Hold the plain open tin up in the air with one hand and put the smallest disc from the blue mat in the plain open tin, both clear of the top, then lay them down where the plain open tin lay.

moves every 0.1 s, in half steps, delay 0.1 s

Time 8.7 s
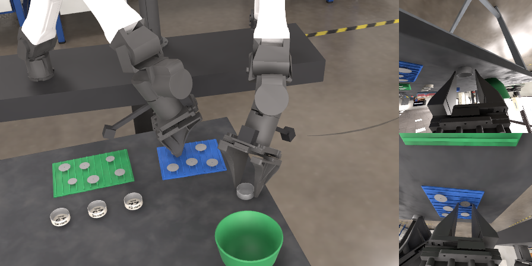C536 R484667460548588505478506597028 L515667425465577446583498444042

R502506494498500499497
L500500500500500500497
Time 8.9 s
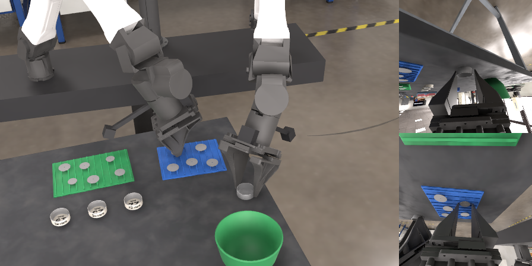C536 R484667460548588505479506597025 L515667425465577446583498444039

R502508494497500501497
L500500500500500500497
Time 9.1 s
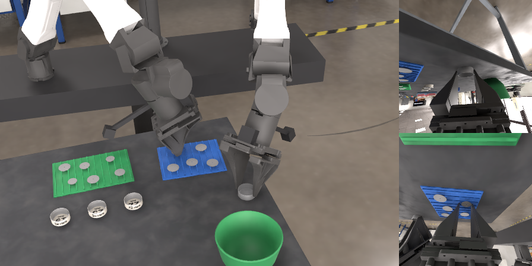C536 R484667460548588505479506598023 L515667425465577446583498444036

R501508496497500501497
L500500500500500500497
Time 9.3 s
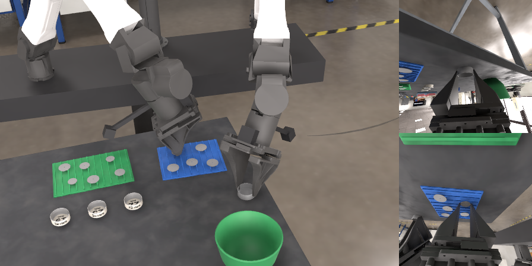C536 R485667460548588505478506597021 L515667425465577446583498444034

R502508494497500501497
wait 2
R501504496 L500498500
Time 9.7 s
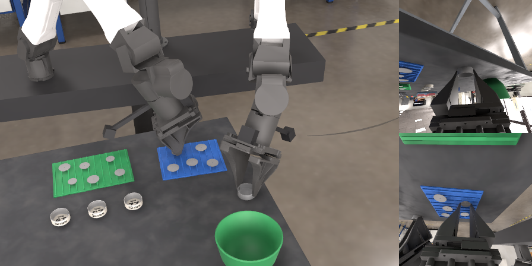C536 R485667460548588506478506597021 L515667425465577446583498444034

R501490498499500497500 L497482501
R503472499501498492500 L496466505501504498500
R508454494503494478500 L491450514503514499500
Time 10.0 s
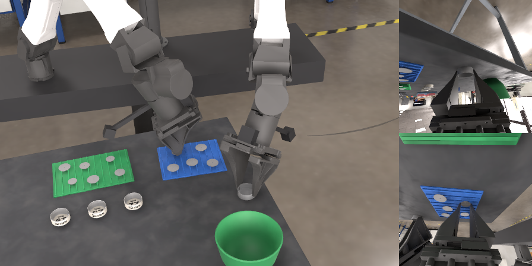C536 R484667459548587505479506598021 L515666425465577446583498444034

R518440491506486464500 L485442527503526499500
R527436490511480453500 L476450547504538499500
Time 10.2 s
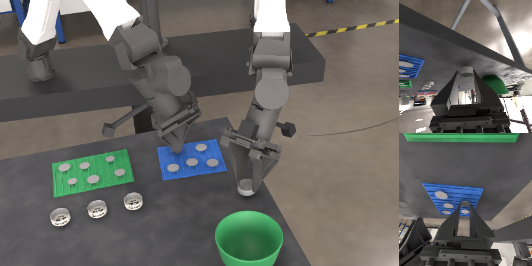C536 R484662458554584507478506597021 L514660425463576447580497440034

R535436489514476446500 L467460567508546501500
R544438489515474442500 L462468576508548501500
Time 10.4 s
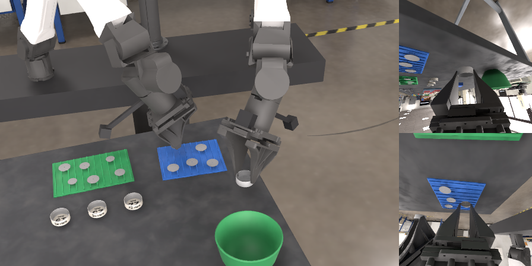C536 R485659457561579510476506597021 L513658427460576449576497435034

R546438488514474439500 L461474580508550501500
R546436488515474437500 L459476579506550500500
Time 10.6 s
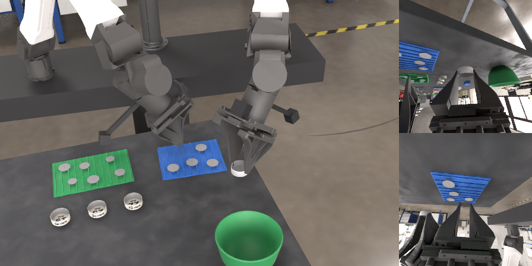C536 R487656456569571516473505596021 L510656432455577455569498427034

R546436488515476437500 L460476577506550502500
R544438489518476441500 L460474575504548501500
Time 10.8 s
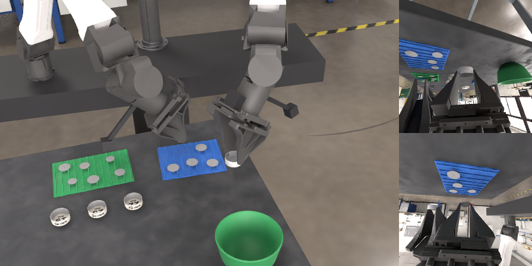C536 R489652454577560521470506595021 L507654437451578461561498421034

R542436489520478441500 L461474573504548501500
R537438489518478445500 L464476570504546501500
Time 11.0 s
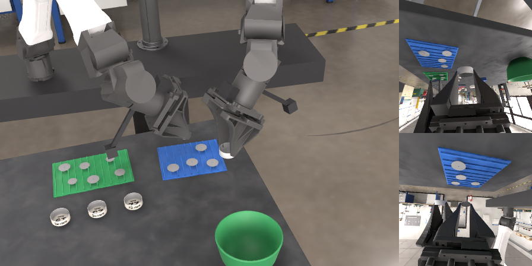C536 R492649452583549526467506594021 L505652442447578466552499415034

R534442492517478449500 L468478563504540501500
R529446495515482461500 L471480556502528501500
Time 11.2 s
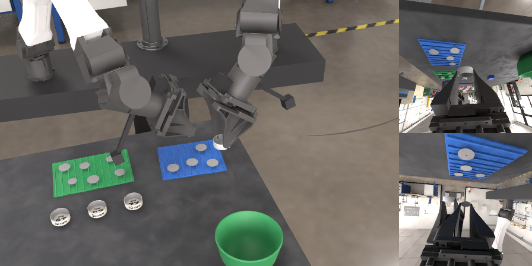C536 R494645451587538531464506593021 L502650446444578472544499410034

R526450498516486472500 L473480548499516502500
L478484533
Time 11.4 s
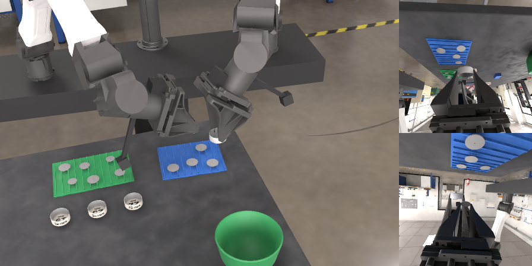C536 R496642450588531535461507592021 L500649449443578475539499408034

R511476504
hold
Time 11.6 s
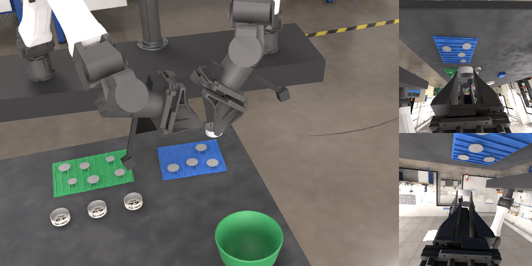C536 R497640450589527537460506591021 L499648451442578476538499407034

hold
R511498504 L497496501
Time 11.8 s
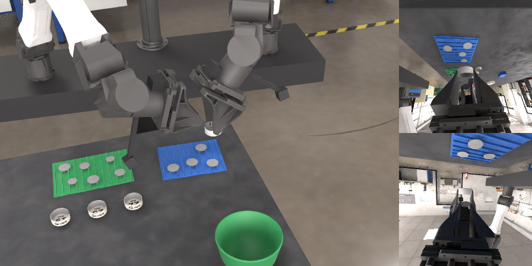C536 R497639450589526538459505591021 L499648452442578476538499407034

R522502505501498496500 L497498501500500500500
R528508503499500497500 L498498499
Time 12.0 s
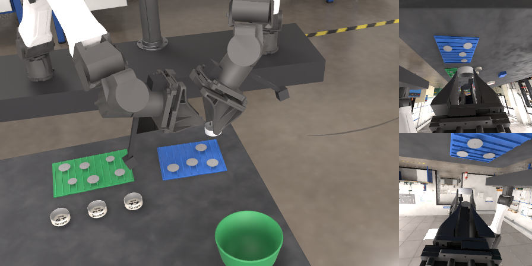C536 R498639451589526538459505591021 L499648452442578476538499407034

R533514503498502499500 L498498499
R529516501497504501500
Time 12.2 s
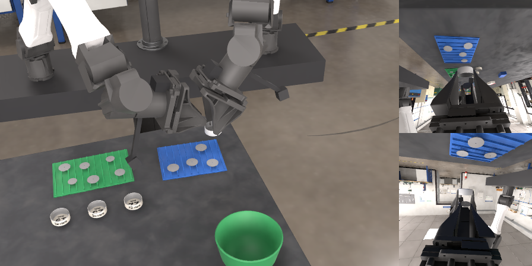C536 R500640452588525539458505591021 L499648452442578476537499407034

R522518497
R515514494
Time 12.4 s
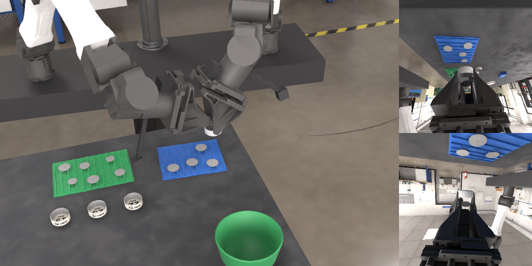C536 R502641452588526539459505591021 L499648452442578476537499407034

hold
hold
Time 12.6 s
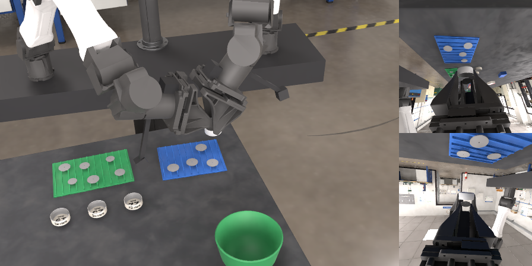C536 R502642452589526538459505591021 L499648452442578476537499407034

hold
R503506499
R504508501 L500498500
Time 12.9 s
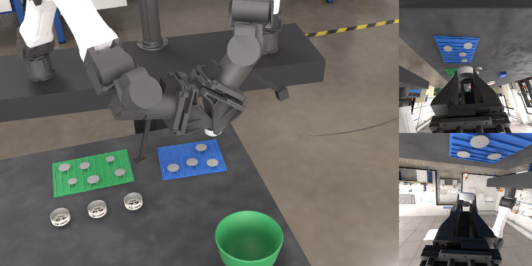C536 R503642452589526538459505591021 L499648452442578476537499407034

R504514501500502500500
R504514501
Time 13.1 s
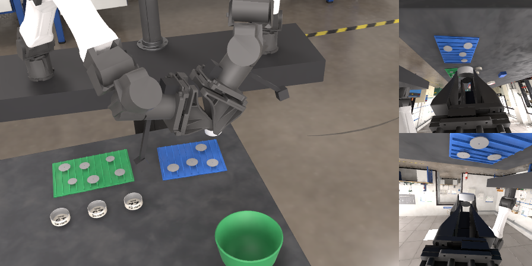C536 R503642453589526538459505591021 L499648452442578476538499407034

R504514499
R503512499500500500504
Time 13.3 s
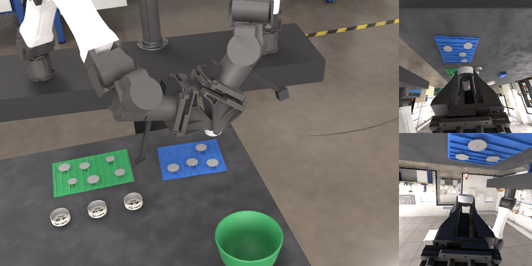C536 R503643453589526538460505591021 L499648452442578476538499407034

hold
R499504496
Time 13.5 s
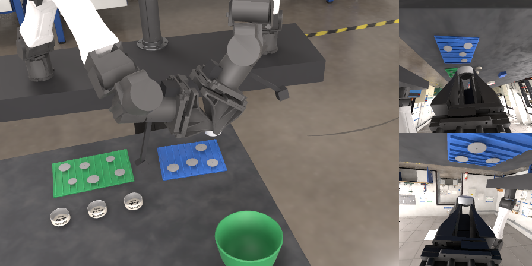C536 R503644453589526538459505591024 L499648452442578476538499407034

R484494491497502501500
R469484485497504503500 L497498501
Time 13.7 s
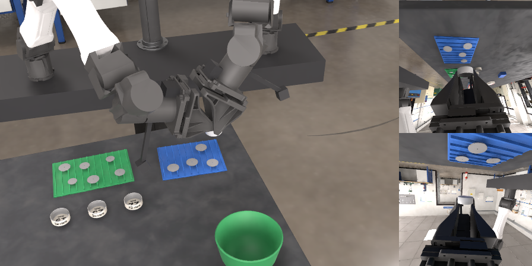C536 R503644453589526538460505591025 L500648452443578476538499407034

R454480485494506513500
R445480488494510523500 L498498499
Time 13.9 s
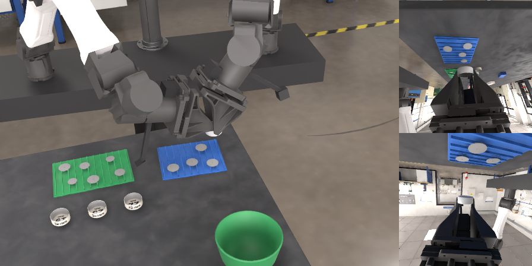C536 R500642451589526536461506592025 L500648452443578476538499407034

R447488495494514536500 L503502486497492501500
R448496499495518547527 L511506468497484501500
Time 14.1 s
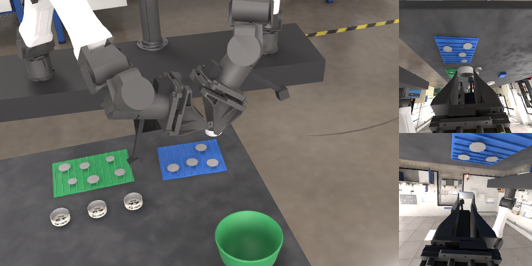C536 R498640450589530535462506592025 L500648452443578476538499407034

R447502501494520555500 L520512448495470503500
R448506499493522559500 L530518428495460503500
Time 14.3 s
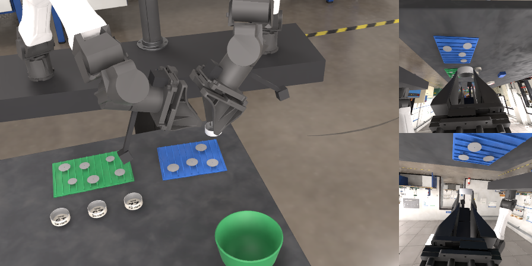C536 R494638450587540530466504594052 L500649450443578474541499409034

R445506501492524561500 L538522418493452502500
R441506501494524563500 L542526411493448502500
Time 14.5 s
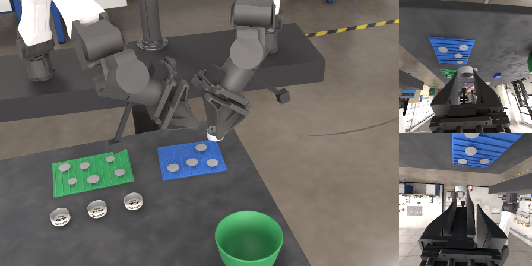C536 R493637449584548526469503595052 L502650446445578470548499412034

R439506501494526563500 L545526410494446500500
R437506500494526563500 L545528410494444500500
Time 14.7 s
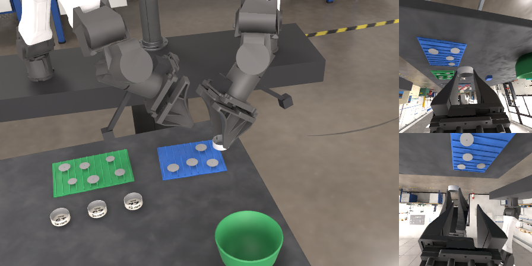C536 R490637449577561520474502596052 L506653440450577462559499419034

R434506501494526563500 L547528410493444502500
R432504501494526561500 L545532416493444502500
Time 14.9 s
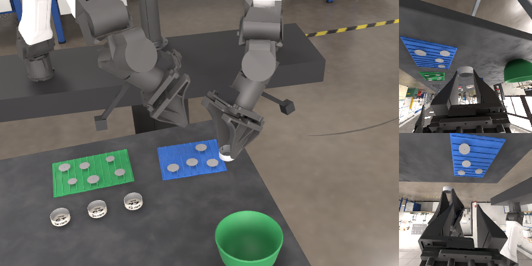C536 R488636449571568516477501597052 L508655435453577457566498425034

R434502501496526558500 L541536427495450503500
R438504503497524554500 L533540439495460503500
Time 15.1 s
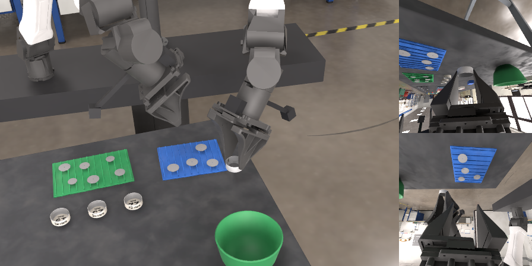C536 R485636449563577511482501598052 L511658430459577451575498434034

R444506503497522547500 L524544460496472501500
R452506505499518540500 L516546478
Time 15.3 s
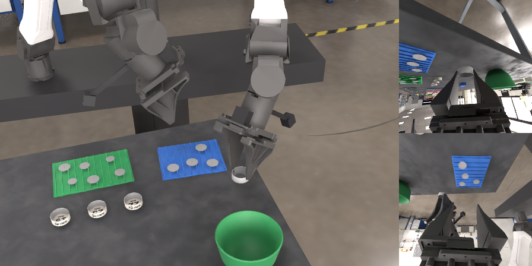C536 R482635449555583506487501599052 L514661426463577448580498441034

R463506504501514530500 L508540488
L505534491498494499497
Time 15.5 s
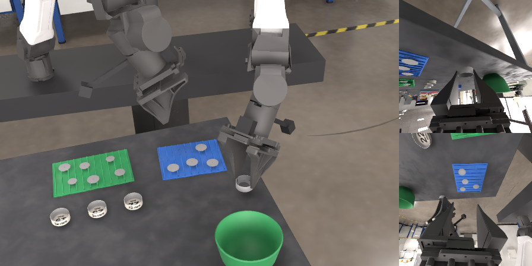C536 R479635449548588504490501600052 L515665425465577446583498444034

R480506504
L504510489
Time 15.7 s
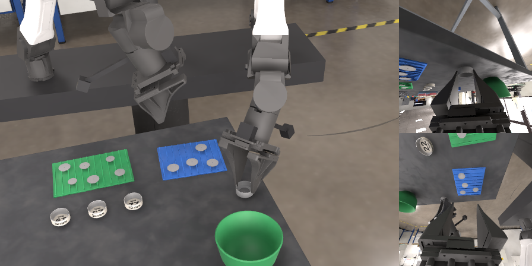C536 R478635449545589503492501600052 L515668426466577446583498444034

hold
hold
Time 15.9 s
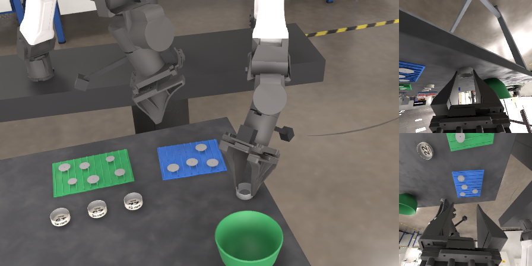C536 R477635449543590503493500600052 L515668425465576445583498444034

hold
hold
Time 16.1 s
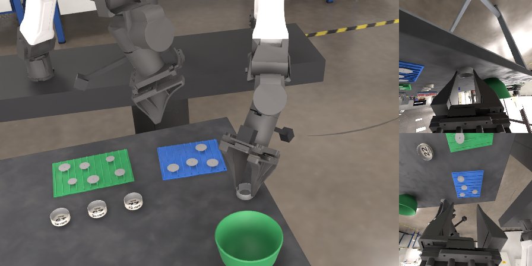C536 R477635449543590503493500600052 L515668425465576445583498444034

R497502501 L504504499500498500510
L503502499
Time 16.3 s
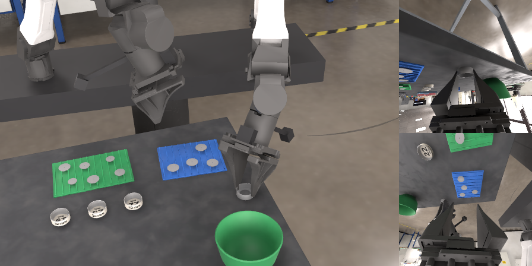C536 R477635449543590503493500600052 L515668425465576445583498444044

R498500499
R497502501 L502498501
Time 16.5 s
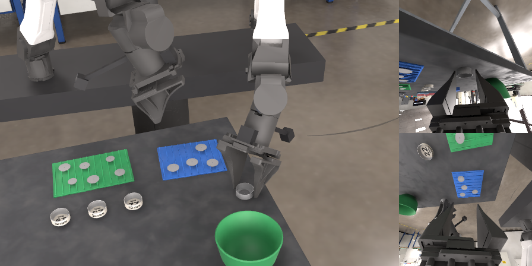C536 R477635449543590503493501600052 L515668425465576445583498444044

L505484504
R495504503501500503500 L511464512501498498510
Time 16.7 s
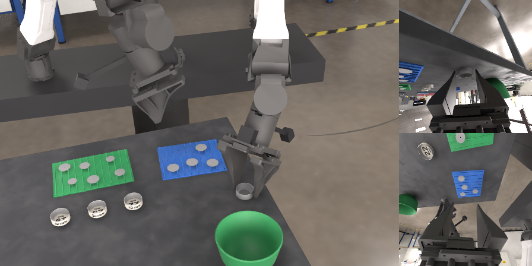C536 R477635449543590503493501600052 L515668425465576445583498444044

L522436528510498495500
L534418545520498490500
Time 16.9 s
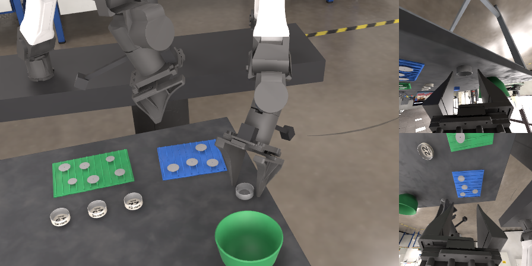C536 R477635449543590503493501600052 L516662425466576445583497445054

L542420563531498483500
L546430577539500479500
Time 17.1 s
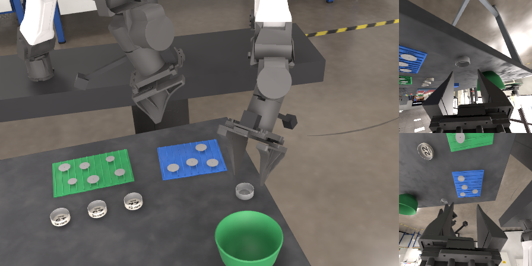C536 R477635449543590503493501600052 L518656426467577446584497445054

L547448587543500479500
L543460586543500479500
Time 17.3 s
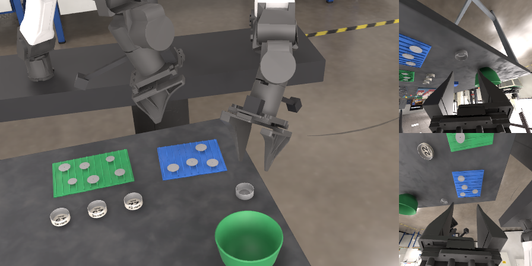C536 R477635449543590503493501600052 L520650429471582451584498446054

L533476572535500482500
L523488556527502488500
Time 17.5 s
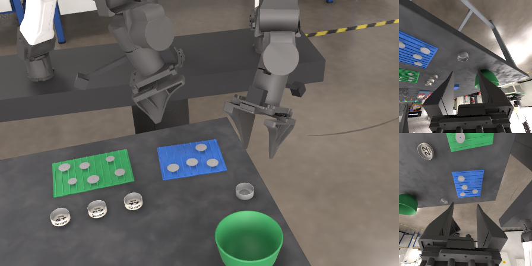C536 R477635449543590503493501600052 L523647434474587458584499446054

hold
hold
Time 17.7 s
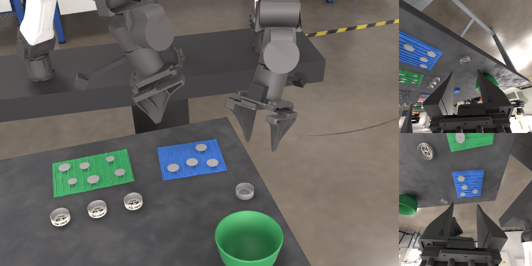C536 R477635449543590503493501600052 L524647437475589463584500446054

hold
hold
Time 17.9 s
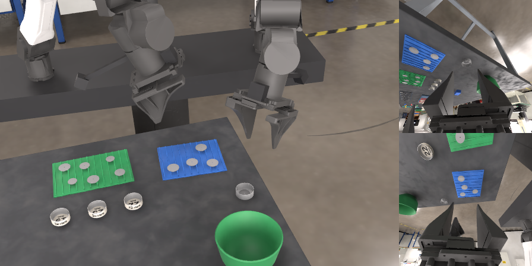C536 R477635449543590503493501600052 L524648438476590465584501445054

hold
hold
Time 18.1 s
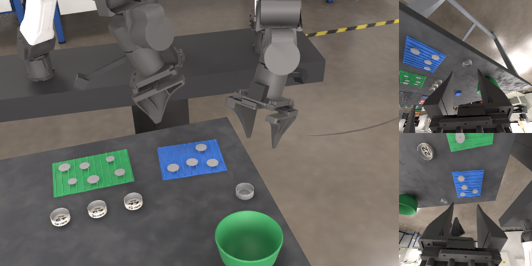C536 R477635449543590503493501600052 L524648439476591465584501445054

L504496499
hold
hold
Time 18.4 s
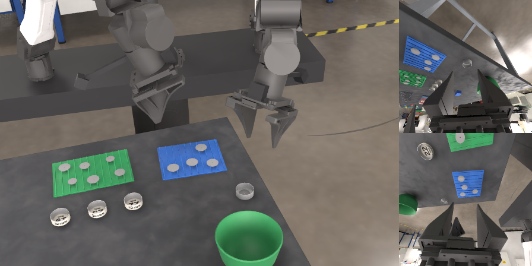C536 R477635449543590503493501600052 L524647438476590465584501445054

hold
hold
